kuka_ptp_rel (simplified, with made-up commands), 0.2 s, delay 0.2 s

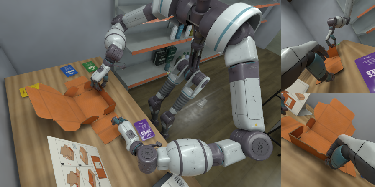R joints 49 53 -56 127 21 -73 59, 571 -162 841, 2 0 -100, 99 12 2, 0, tips 21 46 152, 28 64 153, 6 65 154. L joints 42 51 -41 95 127 -55 -87, 594 161 834, 6 -58 -81, -9 81 -58, 68, tips 21 -14 154, 30 -102 155, 6 -102 154. Torso joints 502. Base. Camera 804 499 1562, -46 -51 -73, -83 54 14

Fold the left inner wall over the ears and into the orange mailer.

R: PTP_REL {A1 1.57, A2 -0.41, A3 0.92, A4 0.02, A5 1.97, A6 -1.39, A7 -0.90}
R: SET_index({index_x -0.1, index_y -1.0, index_z 0.0})
L: PTP_REL {A1 0.27, A2 -0.69, A3 -0.37, A4 0.04, A5 -0.74, A6 0.48, A7 0.52}
L: GRIP(68.5)
